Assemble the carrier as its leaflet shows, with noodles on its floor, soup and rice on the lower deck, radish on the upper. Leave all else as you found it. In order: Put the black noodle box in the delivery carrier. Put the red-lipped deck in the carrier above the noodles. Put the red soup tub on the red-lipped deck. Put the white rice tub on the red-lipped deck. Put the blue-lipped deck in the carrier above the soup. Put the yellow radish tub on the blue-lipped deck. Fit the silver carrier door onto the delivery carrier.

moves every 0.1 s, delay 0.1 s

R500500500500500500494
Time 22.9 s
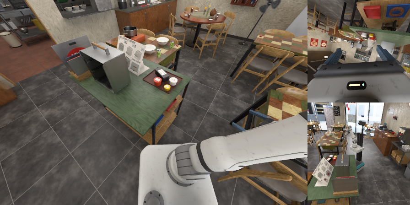C552 R627624323468539586418534454110e591526270 E498552

R494501509501497496500
R484503522503492490500
R477505534505489486494
R475505537505488485500
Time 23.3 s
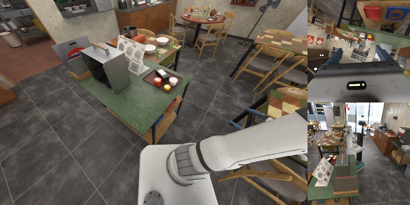C552 R622625330465540585427545449098e590525274 E498552

R475505536505488485500
R475505535506487485500
R475505535506487485500
R475506535506488485500
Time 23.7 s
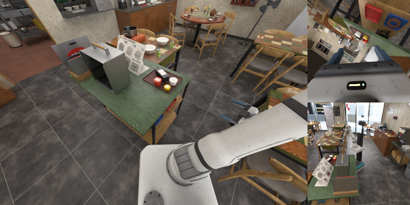C552 R612627345458541581448562441098e588525283 E498552

R475505536506488485500
R475506536506488485500
R476506536506488485500
R475506535506488485500
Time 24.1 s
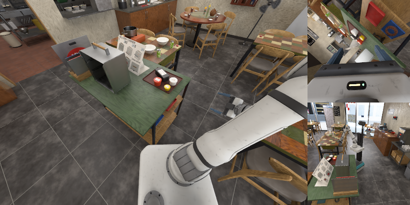C552 R602629360454545577473575440098e584525292 E498552

R475505535506488485500
R476506535506488484500
R476506535506488484500
R476506535506488485500
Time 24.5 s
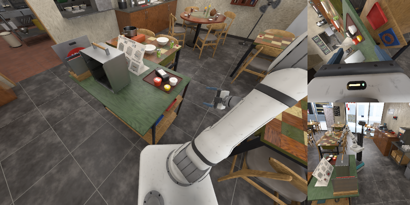C552 R592632374452549572501583444098e580525300 E498552

R476506535506488485500
R476507535506488485500
R476507535506488485500
R477506536506488485500
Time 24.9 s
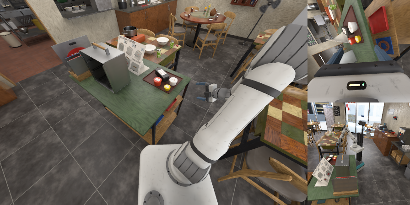C552 R582635389450554568527584453098e576527309 E498552

R476506536506488485500
R476506536506488485500
R476506535506488485500
R477506535506488485500
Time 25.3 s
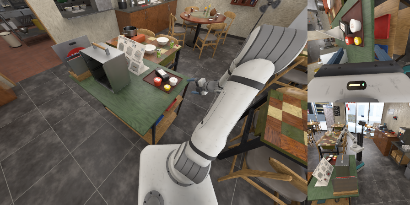C552 R573637403451559564551579467098e570529317 E498552

R477506535506488485500
R477506536506488485500
R477506536506488485500
R476506536506488485500
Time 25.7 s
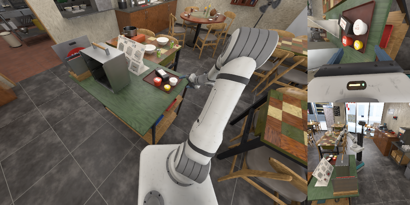C552 R563640418453564561572568483098e565533326 E498552

R477506536507488485500
R477507535507488485500
R477507535507488485500
R477507536506488485500
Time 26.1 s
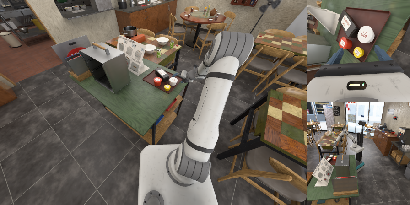C552 R554643433457569559586552502098e559538334 E498552

R477507536506488485500
R477507536507488485500
R477507536507488486500
R477508536507488486500
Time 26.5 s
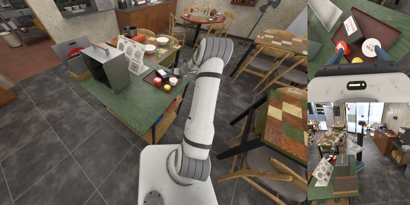C552 R545646447462572558592532521098e553545342 E498552

R477508536506488485500
R477508535506487485500
R477507534506487486500
R480508533506489487500
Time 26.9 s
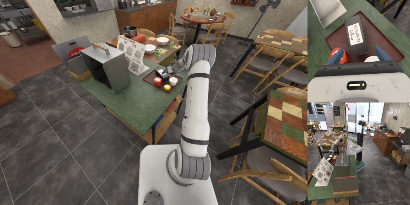C552 R536649462467575557591511539098e547554350 E498552

R484505525505492490500
R491502514503495495500
R498500504501498498500
R500500501
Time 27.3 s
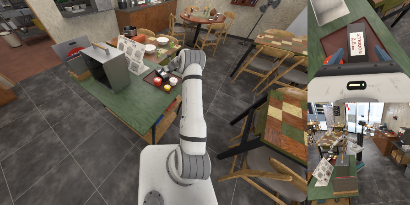C552 R531651469469576558588500547098e544560354 E498552

hold
hold
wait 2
R499501500
R494509506
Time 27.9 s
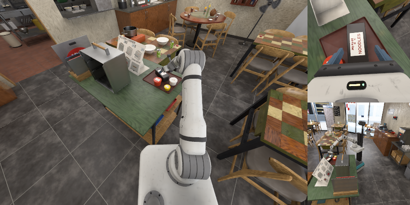C552 R531651469469576558588500547098e544560354 E498552

R489518512
R486523516
R487522516501499500500
R490519514
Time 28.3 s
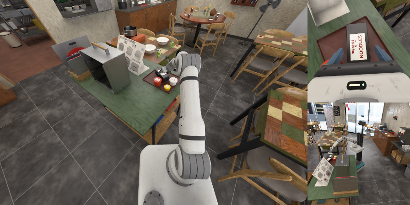C552 R527658473469576557588500547098e542569359 E498552

R493516512
R496509508
R498503503
hold
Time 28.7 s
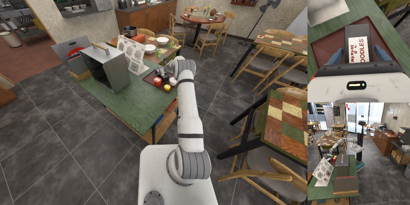C552 R525663478469575558588500548098e541575362 E498552

R500499499500500500494
hold
hold
R500500500500500500494
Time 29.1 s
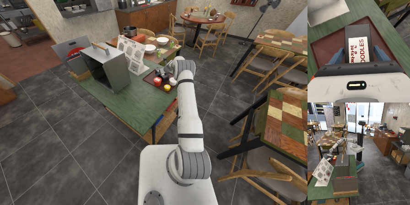C552 R525663478469575558588500548092e541575362 E498552

hold
R500500500500500500494
hold
R500499500500500500494
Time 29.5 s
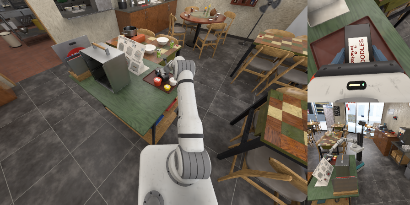C552 R525663478469575558588500548080e541575362 E498552

hold
R500500500500500500494
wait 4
R500487500
R500472500500501500500
R503454501500505500500
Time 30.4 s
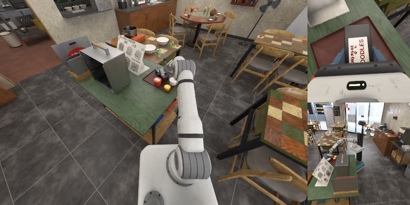C552 R525661477469576558588500548076e541572360 E498552

R505447499500509500500
R509449500501514500500
R511456498501517500500
R513467493500518500500
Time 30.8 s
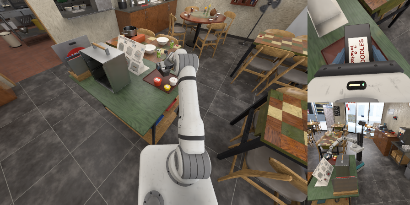C552 R527642478477575562594500534076e539561355 E498552

R513474488500518500500
R513482484500517500500
R512486482500516500500
R512490481500515500500
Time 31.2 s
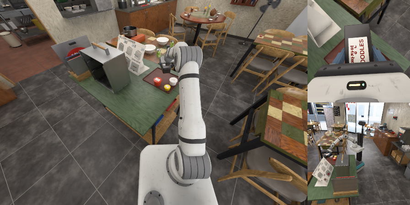C552 R532633473493575565599500511076e538551348 E498552

R512491480500514500500
R512492478500513500500
R513494476500513500500
R513496474500513500500
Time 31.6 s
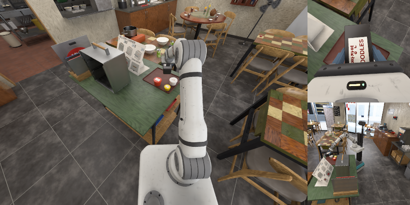C552 R537630465506575565600500491076e536544342 E498552

R513496472500513500500
R514496468500514500500
R515498465500514500500
R516500462500515500500
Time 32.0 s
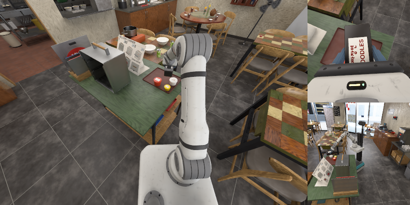C552 R542630453518575563596500473076e536537335 E498552

R516503458500516500500
R516506454500518500500
R516510449500518500500
R515515447499519500500
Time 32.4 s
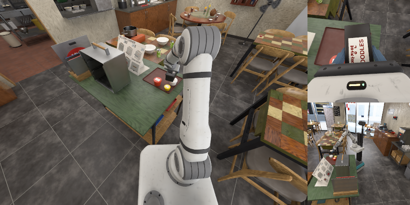C552 R549632436531575558588500452076e535531327 E498552

R513518445499519500500
R510519449500518500500
R507518457500515500500
R504512473500510500500
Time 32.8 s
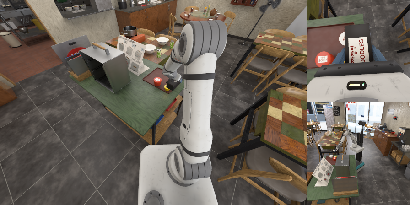C552 R553639416544575549574501432076e533528323 E498552

hold
hold
hold
hold
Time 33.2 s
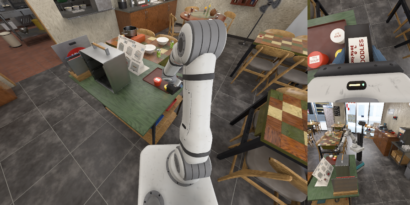C552 R554641412547575546569500428076e533528323 E498552

B500500502
B499500507
B498500515
B498500526
B497500537
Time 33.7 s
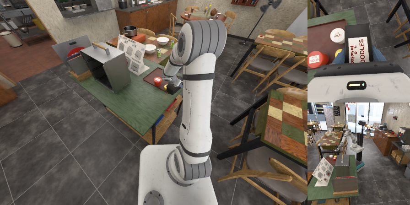C552 R554641412547575546569500428076e532528323 E498552

B496501547
R499499499 B496501557
R498498499 B496502567
R498499500 B495503578
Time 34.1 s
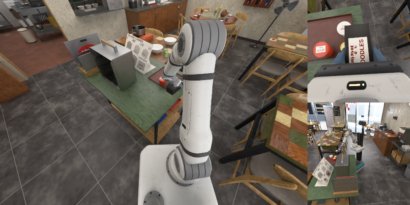C552 R554641412547575546569500428076e532528323 E498552

R499498499 B494504587
B493506594
R498499500 B492507600
B492508609
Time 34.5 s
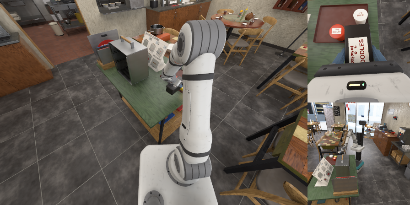C552 R553641411547575546569500428076e531528322 E498552

R499498499500499500500 B493511616
R499499500 B493513620
B493514625
B492517626
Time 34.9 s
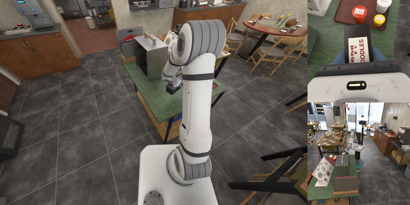C552 R553641412547575546570500429076e531528322 E498552

B492520624
R499499500 B491522624
B492525625
B492527621
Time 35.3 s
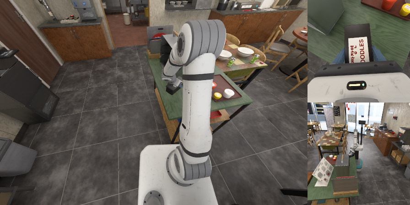C552 R553641412547575546570500428076e530528323 E498552

B490529619
B494534611
R499500501 B496538593
B492534581
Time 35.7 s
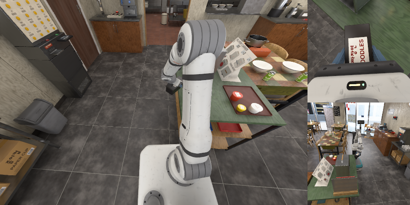C552 R553641412547575546570500429076e532528323 E498552

B490536582
B490539588
B492539598
B496540602
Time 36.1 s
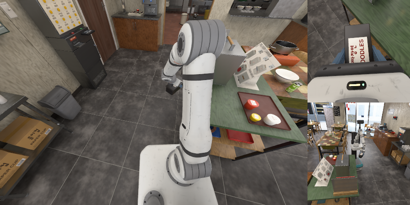C552 R553642411547575546570500429076e532528322 E498552

B501542594
B504542578
R501499500 B504541558
R503497498 B507544532
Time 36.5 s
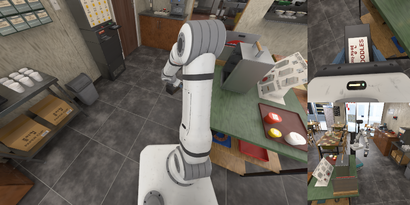C552 R553641412547575546570500428076e531528323 E498552

R501500501500501500500 B506545513
B504546503
R503497498
hold
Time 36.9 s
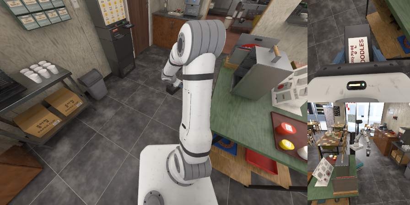C552 R553641412547575546569500428076e533528323 E498552

hold
hold
hold
hold
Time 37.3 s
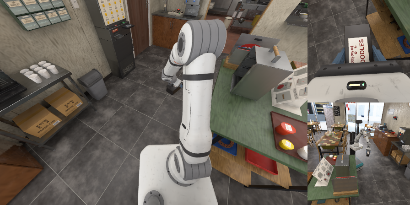C552 R554641411547575546569500428076e533528323 E498552

B500500500
B502500504
B509500516
B520501531
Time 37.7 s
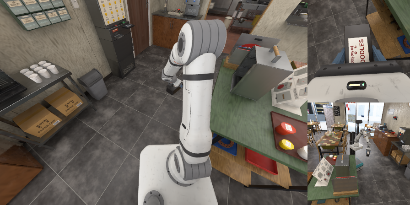C552 R553641412547575546569500428076e532528324 E498552

R499500501 B529501547
R498499500 B537502563
R498499500 B542503576
B547505586
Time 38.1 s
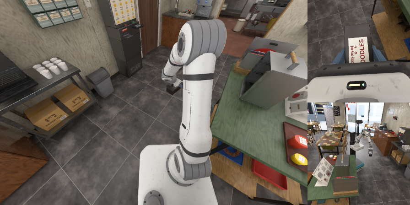C552 R553641411547575546569500428076e531528325 E498552

R498499500 B549507590
B549508592
B547510587
B542514572
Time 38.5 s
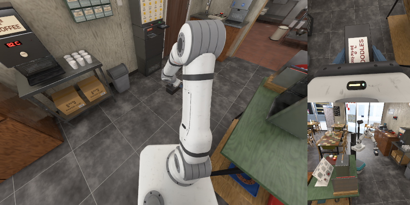C552 R553641412547575546569500428076e531528325 E498552

B534515559
B526518540
R501498499 B517521516
hold
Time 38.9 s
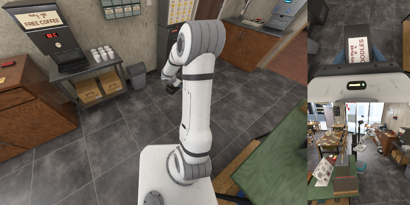C552 R553641411547575546569500428076e532528323 E498552

R502498498 B503523489
B505523484
B508523480
R500499501 B511522471
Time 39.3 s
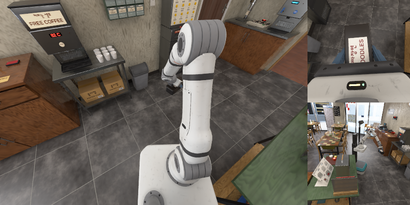C552 R553641412547575546569501428076e533528324 E498552

R501498500 B515522461
R501498499 B519521450
R501500500 B522520439
B526519430
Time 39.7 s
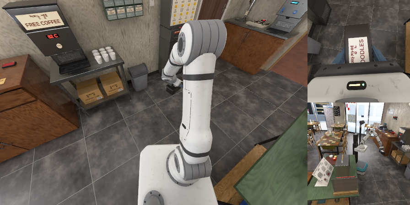C552 R554641411547575546569500428076e533528324 E498552

R501498499 B530517422
B533515416
B536513410
R500498499 B539510404
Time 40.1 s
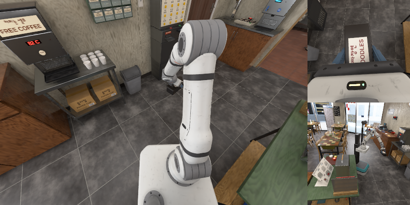C552 R554641411547575546569500428076e534528325 E498552

B542507399
R501499500500501500500 B545505394
B548501391
B551498387
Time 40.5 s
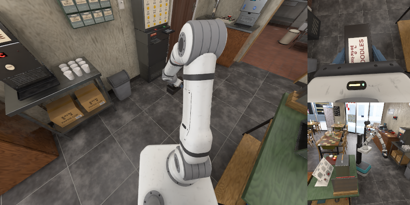C552 R554641411548575546569500427076e535528326 E498552

B552495385
B555491389
B558487395
B558486400
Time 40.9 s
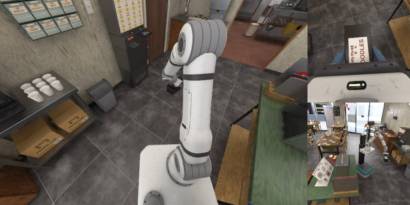C552 R554641411548575545569500427076e535528326 E498552

B559484406
B559480420
B558478428
B557476431
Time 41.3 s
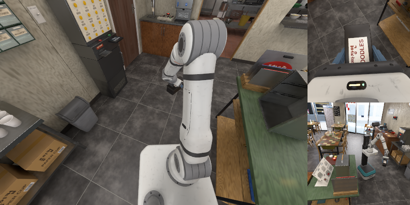C552 R554641411548575545569500427076e535528326 E498552

B556473437
R500499500 B555471438
B553469436
B552467438
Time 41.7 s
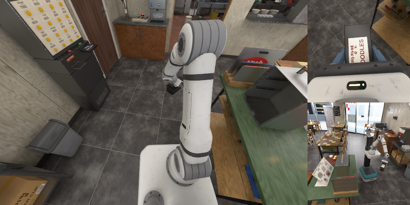C552 R554641412548575545569500427076e535528326 E498552

B550466440
B548464441
B546461444
R500499500500499500500 B542460447
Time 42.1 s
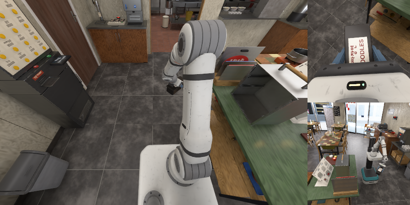C552 R554641411548575545569500427076e534528326 E498552

B539458450
B538455457
B536453461
B533452464
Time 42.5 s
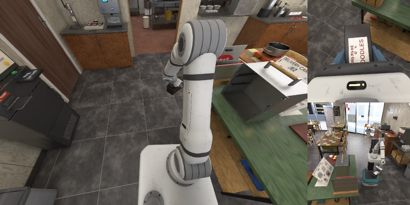C552 R554641411547575546569500428076e534528325 E498552

B531451468
B530449475
B528449480
B525448485
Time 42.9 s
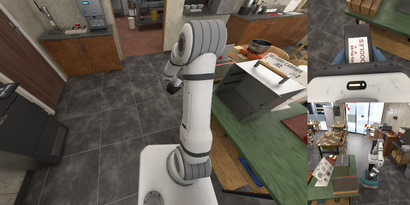C552 R554641411547575546569500428076e534528324 E498552

B521447491
B517447498
R499498499 B513446503
hold
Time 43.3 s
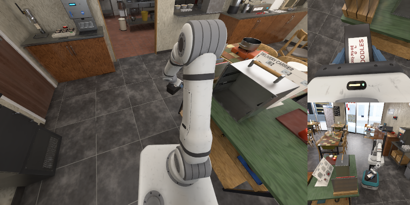C552 R554642411547575546569500428076e533528323 E498552

hold
hold
hold
hold
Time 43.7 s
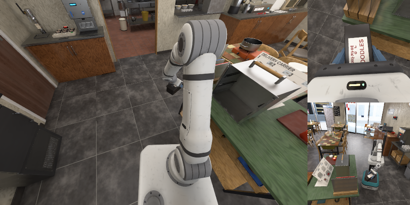C552 R554641411547575546569500428076e533528323 E498552

hold
hold
B500500500 E491497
E468490
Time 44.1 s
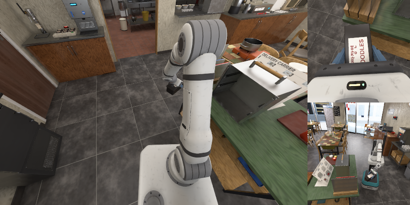C552 R554641411547575546569500428076e533528323 E498552

E438481
R497498500 E416474
R495500501 E414474
R497498498500499500500 E436480
